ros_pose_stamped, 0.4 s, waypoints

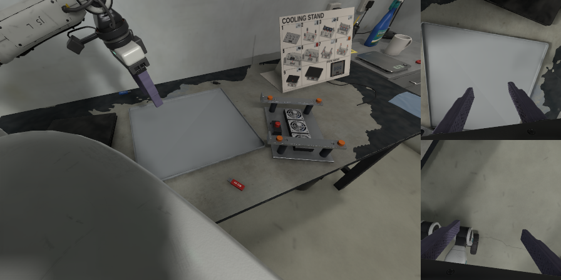R 392 -296 168, 0 0 -100, 0 -100 0, 128. L 377 477 154, 20 -5 -98, 21 98 -1, 72. Base. Head 39 49. Camera 131 49 474, 51 41 -75, 62 -78 0
right_pose: {position: {x: 0.3922, y: -0.2956, z: 0.1678}, orientation: {x: -1.000, y: 0.000, z: 0.000, w: 0.001}}
right_gripper: {position: 0.1280}
left_pose: {position: {x: 0.3770, y: 0.4767, z: 0.1540}, orientation: {x: 0.107, y: 0.989, z: -0.016, w: 0.104}}
left_gripper: {position: 0.0717}
base: {forward: 0.0000, left: 0.0000, turn_left: 0.000}
head: {pan: 0.674, tilt: 0.853}

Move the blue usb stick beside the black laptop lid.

right_pose: {position: {x: 0.3924, y: -0.2951, z: 0.1677}, orientation: {x: -1.000, y: 0.000, z: 0.000, w: 0.000}}
left_pose: {position: {x: 0.3947, y: 0.5787, z: 0.1549}, orientation: {x: -0.101, y: 0.983, z: 0.016, w: 0.153}}
head: {pan: 0.672, tilt: 0.853}
